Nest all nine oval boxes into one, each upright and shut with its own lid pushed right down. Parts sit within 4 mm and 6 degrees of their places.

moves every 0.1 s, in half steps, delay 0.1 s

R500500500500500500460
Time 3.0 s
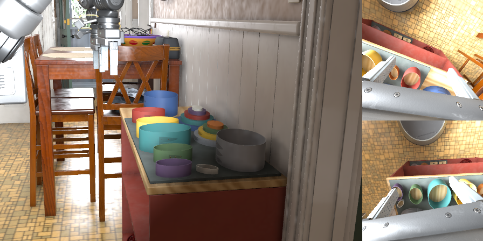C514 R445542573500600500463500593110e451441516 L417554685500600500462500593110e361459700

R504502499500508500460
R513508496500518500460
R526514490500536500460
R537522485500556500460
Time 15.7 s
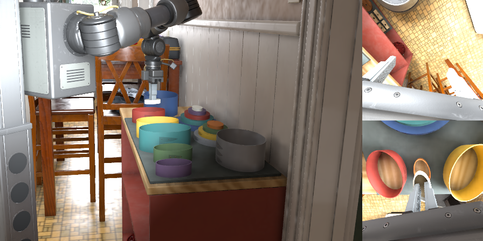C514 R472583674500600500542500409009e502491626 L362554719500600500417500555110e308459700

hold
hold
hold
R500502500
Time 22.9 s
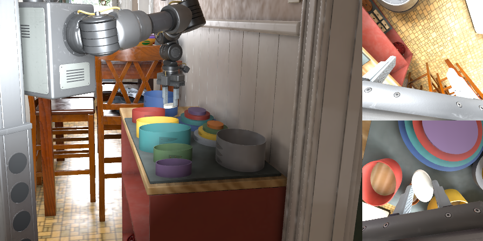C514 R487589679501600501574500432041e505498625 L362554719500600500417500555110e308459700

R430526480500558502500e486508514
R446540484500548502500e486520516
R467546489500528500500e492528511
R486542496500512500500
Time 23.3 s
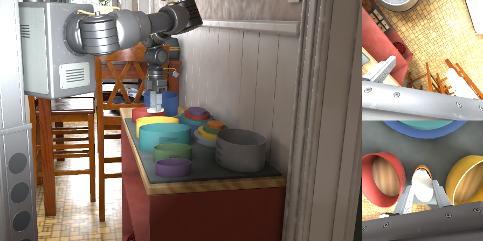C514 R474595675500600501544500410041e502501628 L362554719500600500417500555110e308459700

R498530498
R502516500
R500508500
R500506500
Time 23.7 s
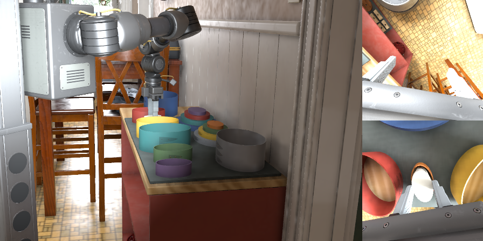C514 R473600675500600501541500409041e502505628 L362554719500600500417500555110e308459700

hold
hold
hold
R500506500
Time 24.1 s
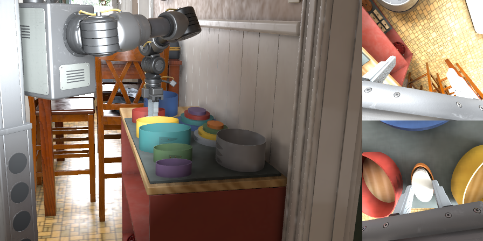C514 R473601675500600501541500409041e502505628 L362554719500600500417500555110e308459700

R500512500
R500516498
R500514500
hold
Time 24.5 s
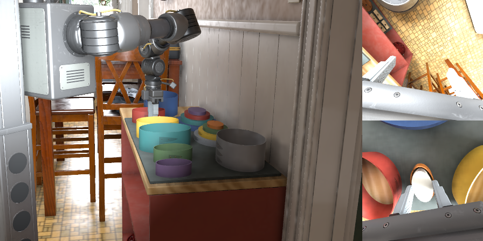C514 R473604675500600501541500409041e502507628 L362554719500600500417500555110e308459700

R500502500
hold
hold
R500500498500500500510
R500500498500500500506
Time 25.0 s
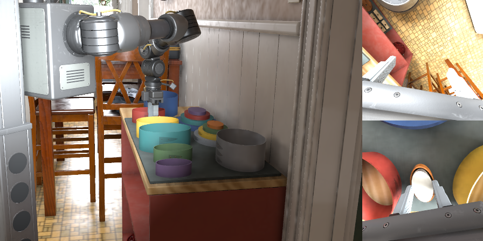C514 R473604675500600501541500409041e502507629 L362554719500600500417500555110e308459700

hold
hold
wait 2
R500500500500500500469
hold
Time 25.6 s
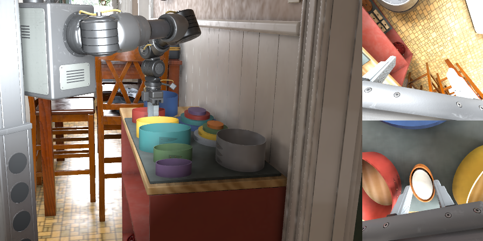C514 R473604675500600501541500409040e502507628 L362554719500600500417500555110e308459700

hold
hold
R502502500
R502506500500502500500
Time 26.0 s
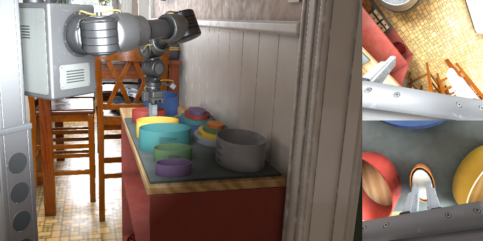C514 R473604675500600501541500409016e502507628 L362554719500600500417500555110e308459700

R502508500
R500508500
R500504500500500500514
R500500498
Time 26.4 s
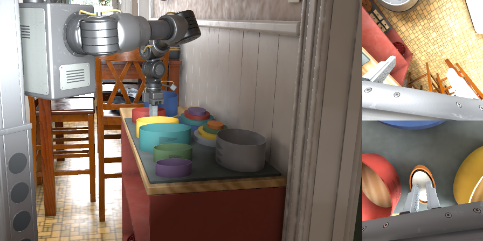C514 R473605675500600501541500409016e502508629 L362554719500600500417500555110e308459700

hold
R500498500
hold
hold
hold
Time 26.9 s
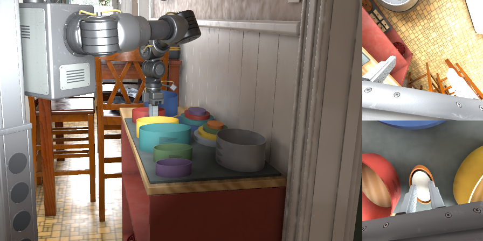C514 R473605675500600500541500409025e502508629 L362554719500600500417500555110e308459700

R500500500
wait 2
R498484500500498500500
R496464499500494500500
R486434500500480500500
R472418500500464500500
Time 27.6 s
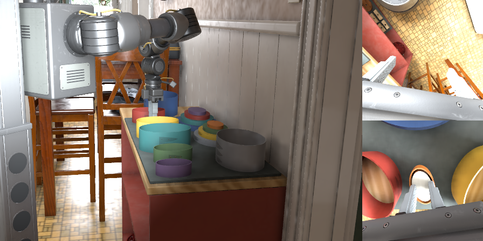C514 R472599675500600501546500411025e502503628 L362554719500600500417500555110e308459700

R460420498498448500500
R452436499498438500500
R449454501498434502500e468450511
R450466499500434502500
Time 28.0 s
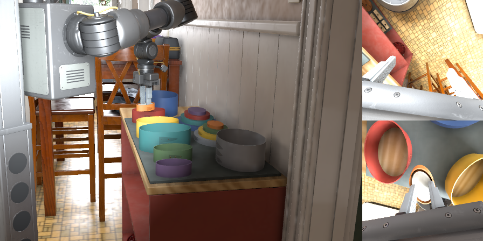C514 R463585675500600500578500437025e497492630 L362554719500600500417500555110e308459700

R452472499500434500500
R454476499500438500500
R462482500500452500500
R474488500500468500500
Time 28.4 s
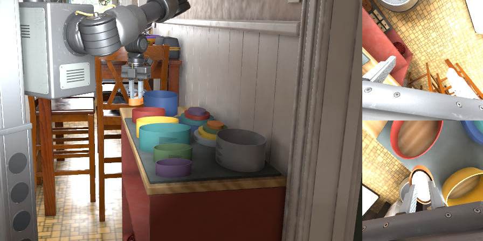C514 R454580675500600500597500474025e491486632 L362554719500600500417500555110e308459700

R488494498500482502500
hold
R502500500500500500500
R500500500
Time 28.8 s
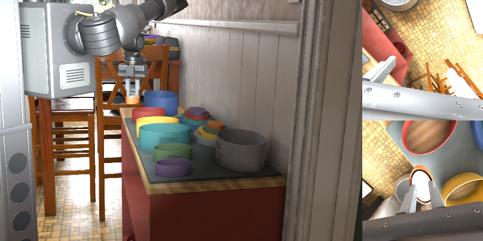C514 R452579675500600500598500482025e490485632 L362554719500600500417500555110e308459700

hold
hold
hold
hold
B500500498
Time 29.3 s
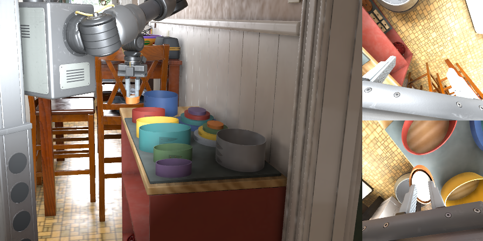C514 R452579675500600500598500482025e490485632 L362554719500600500417500555110e308459700

B500500493
B500500484
B500500475
R504500499 L504498499 B500500467
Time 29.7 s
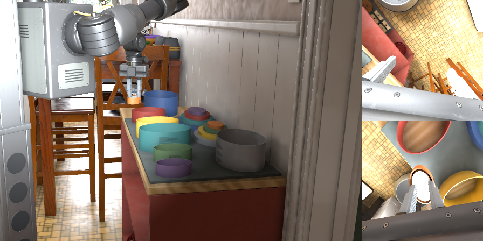C514 R456579671500600500597500477025e492485628 L368554720500600500419500559110e314459703

B500500460
B500500453
L502500500 B500500446
R500498498 B500500440
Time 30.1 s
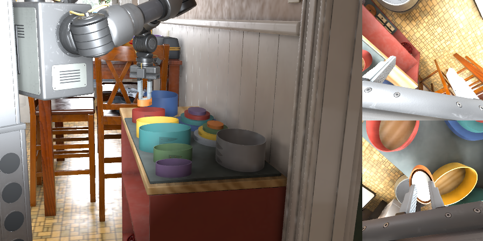C514 R469579660500600500593500464025e498485611 L389554720500600500428500570110e332459711

L502500498 B500500435
B500500430
R500500498 B500500426
R500500498 B500500423
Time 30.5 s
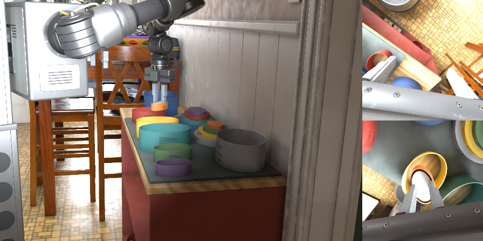C514 R485579639500600500584500445025e503485585 L419554714500600500444500583110e362459718

B500500420
B500500418
L500498498 B500500417
B500500418
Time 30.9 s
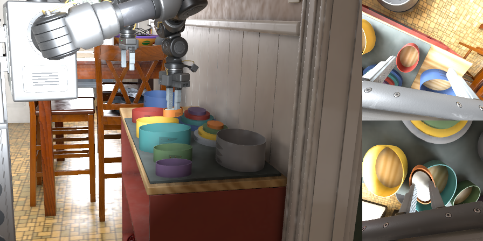C514 R497579611500600500568500426025e501485554 L451554700500600500466500594110e397459718

B500500418
B500500421
B500500423
B500500425
